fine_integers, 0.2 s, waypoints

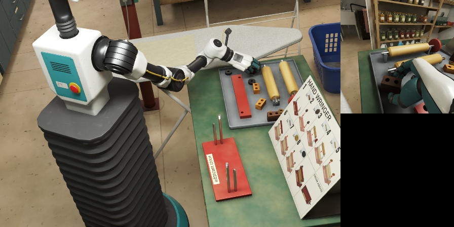R 611 -450 36, 50 -24 -83, -22 -96 15, 40, tips 15 19 124, 24 74 125, 6 75 125, -10 40 66, -21 39 60. Base. Camera -982 -989 1291, 63 41 -66, 44 -89 -14
61074,-44950,3649,28140,-2520,7971,4010,1500,1946,12446,2360,7445,12507,597,7467,12513,-994,4028,6630,-2143,3907,5980,0,0,0

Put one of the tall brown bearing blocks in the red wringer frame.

61198,-45064,3299,28139,-2516,7963,3967,1518,1956,12458,2327,7391,12591,593,7489,12534,-997,4033,6634,-2121,3905,5989,-8,1,1
